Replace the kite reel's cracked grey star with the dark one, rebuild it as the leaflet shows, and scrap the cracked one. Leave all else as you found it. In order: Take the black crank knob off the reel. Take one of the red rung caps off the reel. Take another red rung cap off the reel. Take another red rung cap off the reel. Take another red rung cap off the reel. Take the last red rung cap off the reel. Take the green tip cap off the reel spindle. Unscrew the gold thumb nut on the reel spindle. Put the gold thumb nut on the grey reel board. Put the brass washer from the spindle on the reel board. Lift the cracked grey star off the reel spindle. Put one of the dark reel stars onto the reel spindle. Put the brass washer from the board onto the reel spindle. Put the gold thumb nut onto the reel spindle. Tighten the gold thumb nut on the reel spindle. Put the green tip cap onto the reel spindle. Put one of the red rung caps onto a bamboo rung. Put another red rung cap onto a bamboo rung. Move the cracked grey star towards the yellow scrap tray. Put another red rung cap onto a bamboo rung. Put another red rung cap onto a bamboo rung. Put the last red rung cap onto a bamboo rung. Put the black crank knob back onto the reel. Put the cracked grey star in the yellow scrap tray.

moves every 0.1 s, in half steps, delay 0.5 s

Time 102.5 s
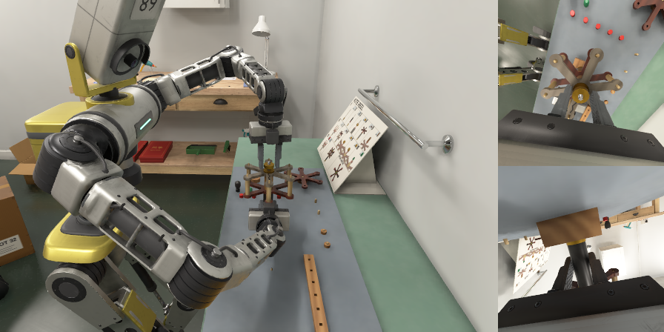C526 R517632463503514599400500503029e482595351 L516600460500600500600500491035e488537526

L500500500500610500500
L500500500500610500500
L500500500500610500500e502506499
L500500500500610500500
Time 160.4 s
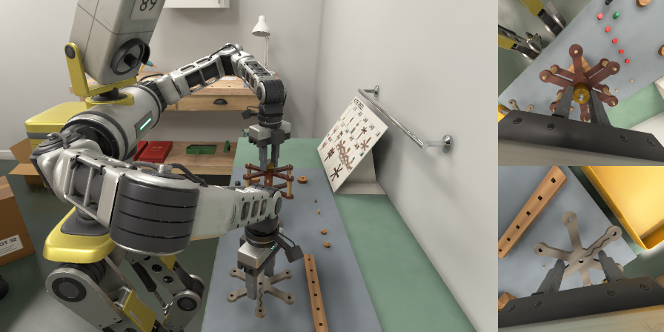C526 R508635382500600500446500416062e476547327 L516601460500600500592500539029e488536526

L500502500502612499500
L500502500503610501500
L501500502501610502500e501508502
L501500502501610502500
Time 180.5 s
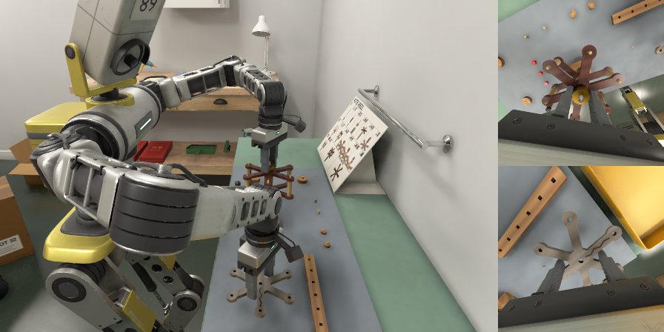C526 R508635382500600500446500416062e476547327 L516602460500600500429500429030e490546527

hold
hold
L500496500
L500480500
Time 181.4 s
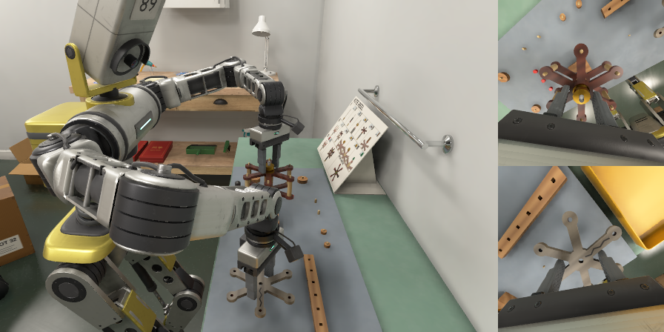C526 R508635382500600500446500416062e476547327 L516601460500600500426500433044e490545527

L486498545500428500500
L483500564500408500489e458496554
L480500577500396500500e449496559
L478500578500390500500e444502559
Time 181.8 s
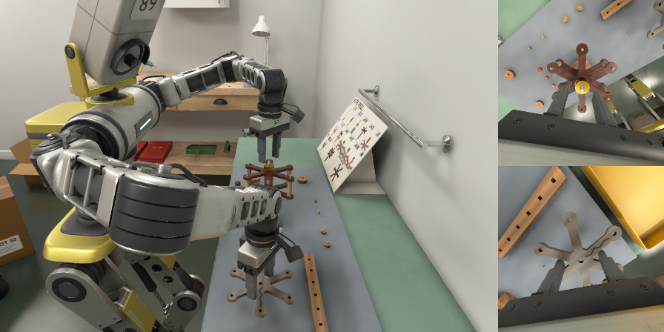C526 R508635382500600500446500416062e476547327 L516593462500600500427500431044e488540529

L479502579500388500500e441508556
L479502579500388500500e439512552
L479504575501388502500e441514547
L480510568501390502500e447516537
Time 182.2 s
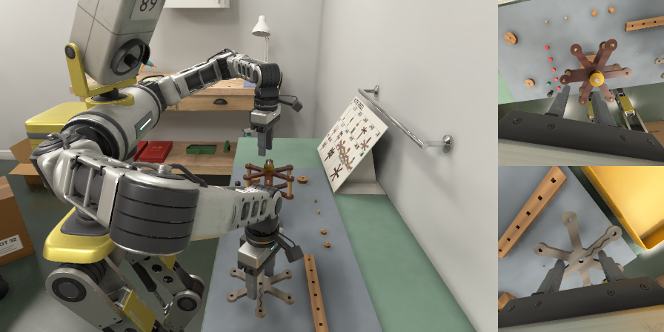C526 R508635382500600500446500416062e476547327 L513592473500600500477500403033e479540539

L484518559501392502500e451520533
L486526554500398500500e455522527
L486542549502422499500
L486560545501450502500
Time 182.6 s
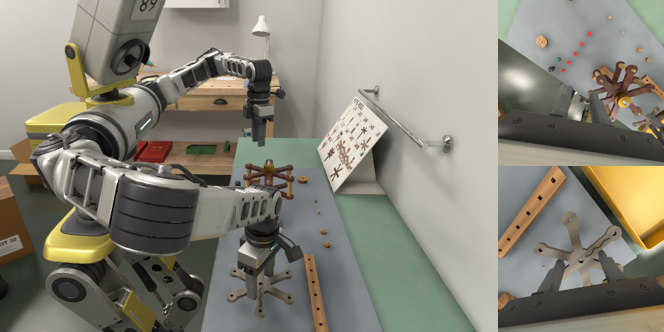C526 R508635382500600500446500416062e476547327 L509592488501600500548499412033e469542548

L490584534501476502500
L495602522
L498608510
L499608503
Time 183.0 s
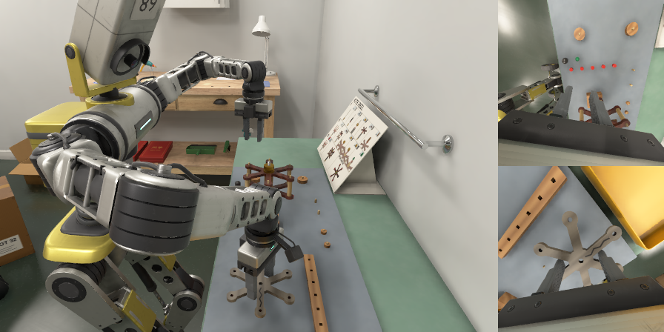C526 R508635382500600500446500416062e476547327 L505597502500600500598499481033e456548557

L500604500e519514493
L500596500
L500574500499500498500
L500550500
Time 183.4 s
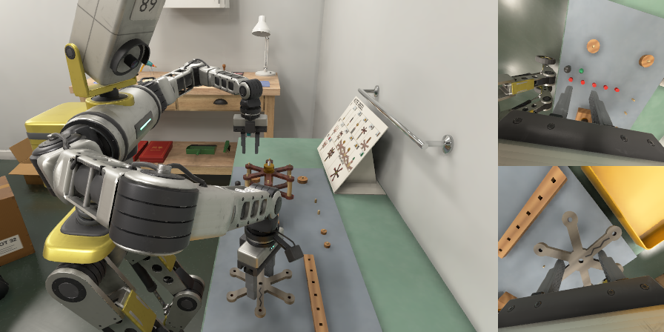C526 R508635382500600500446500416062e476547327 L503616509499600500600501497033e452554559

L500524500
hold
hold
hold
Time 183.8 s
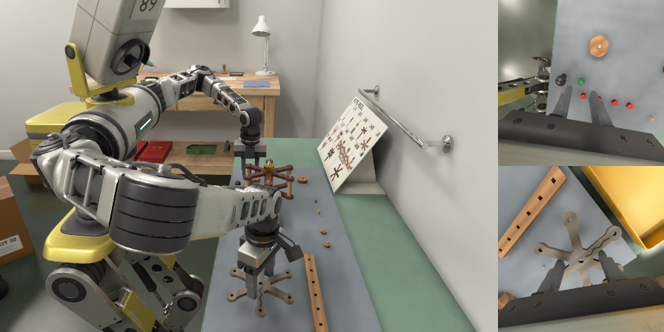C526 R508635382500600500446500416062e476547327 L503638509499600500600501497033e457558558

L500516500
L502532499
L502534499
L500526500
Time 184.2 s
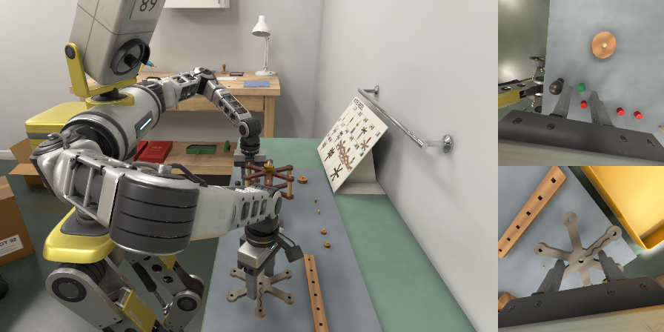C526 R508635382500600500446500416062e476547327 L503643509500600500600500497033e458559557

hold
L500504500
hold
L500500500500500500467
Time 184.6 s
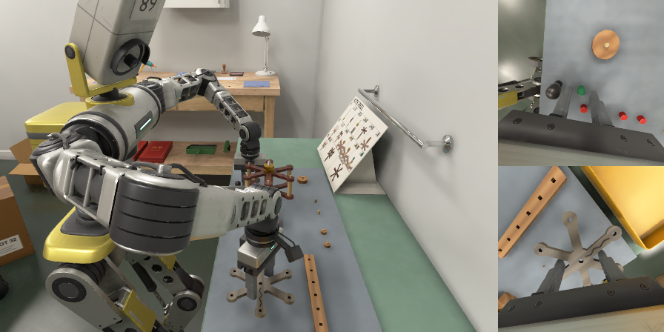C526 R508635382500600500446500416062e476547327 L503648509500600500600500497033e459560556

hold
hold
hold
L500490500
L500472500
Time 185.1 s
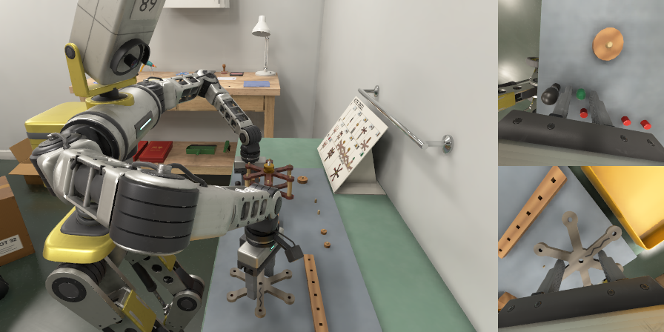C526 R508635382500600500446500416062e476547327 L503650509500600500600500497033e460561556

L500446500
L500420500
L499404498
L499396498e480472505
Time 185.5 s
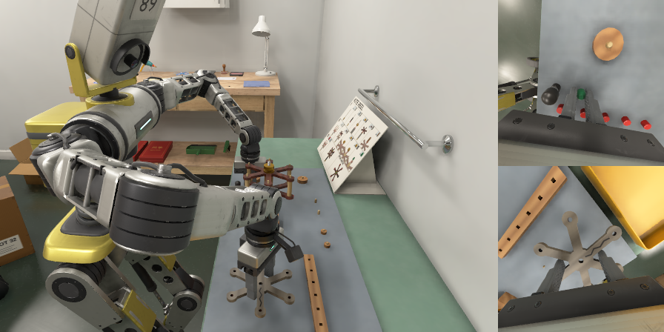C526 R508635382500600500446500416062e476547327 L503649509500600500600500497016e460561556

L500394500
L500392500
L503394492
L507398479
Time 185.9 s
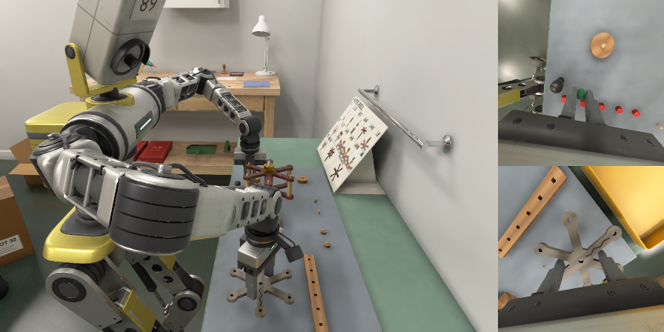C526 R508635382500600500446500416062e476547327 L503636509500600500600500497016e454557559

L511410459
L517428438e554454469
L523450420
L527470406
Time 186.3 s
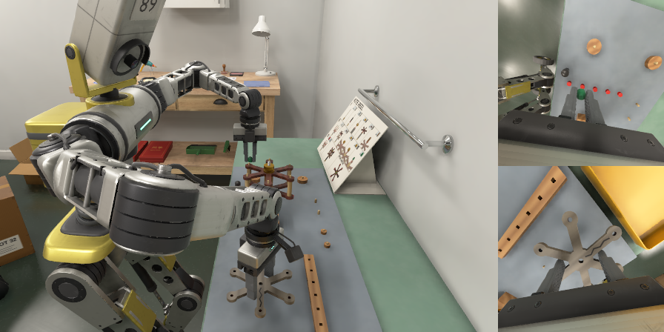C526 R508635382500600500446500416062e476547327 L503612509500600500600500497016e452552559

L528486399
L529496396
L528500397e569474424
L527500402e560476423
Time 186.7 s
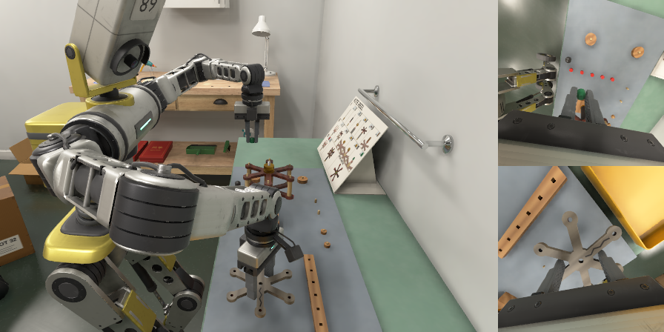C526 R508635382500600500446500416062e476547327 L506595498500600500600500497016e463543553

L522500418e547484432
L516502441
L510502466
L505500487
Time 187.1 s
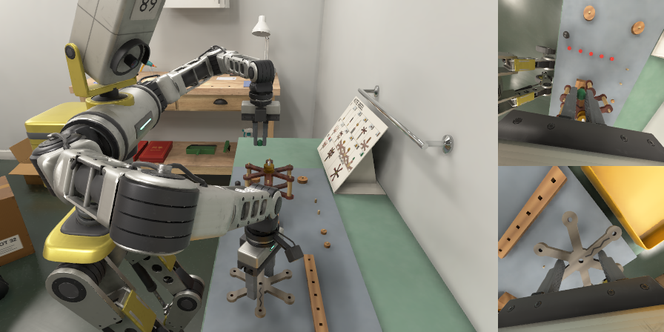C526 R508635382500600500446500416062e476547327 L512592477499600501600501497016e480537538

hold
hold
hold
L500510500
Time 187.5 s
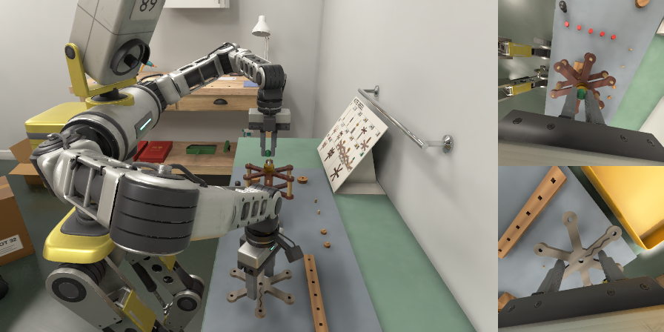C526 R508635382500600500446500416062e476547327 L516592461500600500600500497016e487535526

L500520500
L500524500
L500522500
L498520501
L498518501
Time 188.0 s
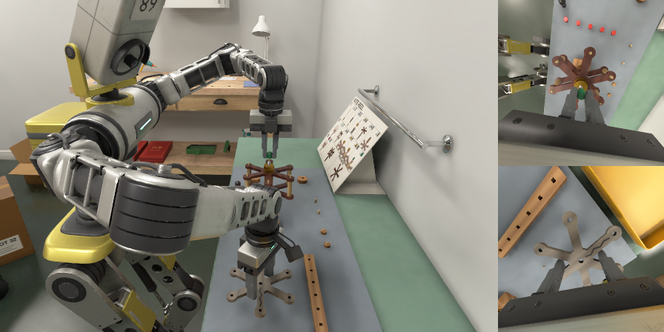C526 R508635382500600500446500416062e476547327 L516592460500600500600500497016e488535526

L500516500
hold
L501510502
L501506502
